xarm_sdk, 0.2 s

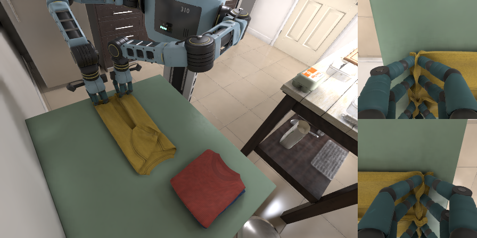R 446 -186 20, -3 2 -100, -49 -87 0, 1, tips 19 0 130, 19 17 130, -19 10 132, -19 -8 132. L 348 -131 20, 3 -2 -100, 50 87 -1, 0, tips 19 7 130, 19 -10 131, -19 -10 133, -19 8 132. Base. Camera 857 259 596, -64 -13 -76, -36 92 14
right.set_servo_cartesian([445.5, -185.5, 20.0, 180.0, 2.0, -29.7])
right.set_gripper_position(7)
right.move_thumb(18.7, 0.0, 130.0)
right.move_index(18.6, 17.2, 130.5)
right.move_middle(-18.6, 10.4, 132.0)
right.move_ring(-18.6, -7.5, 132.3)
left.set_servo_cartesian([348.2, -131.4, 20.1, -179.7, 2.2, 150.2])
left.set_gripper_position(0)
left.move_thumb(18.6, 6.6, 130.4)
left.move_index(18.6, -9.6, 131.3)
left.move_middle(-18.6, -10.0, 132.6)
left.move_ring(-18.6, 7.7, 132.0)
base.move(0.0, 0.0, 0.0)

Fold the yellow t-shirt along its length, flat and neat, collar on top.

right.set_servo_cartesian([447.0, -185.0, 34.2, 179.2, 2.6, -29.7])
right.set_gripper_position(0)
right.move_thumb(18.7, 22.5, 114.4)
right.move_index(18.6, -19.4, 108.6)
right.move_middle(-18.6, -29.7, 103.2)
right.move_ring(-18.6, 30.2, 102.5)
left.set_servo_cartesian([350.5, -129.6, 34.0, -178.9, 1.9, 150.5])
left.move_thumb(18.5, -18.8, 114.8)
left.move_index(18.6, 26.9, 104.7)
left.move_middle(-18.6, 30.5, 102.9)
left.move_ring(-18.6, -30.0, 103.1)
base.move(0.0, -0.1, 0.0)
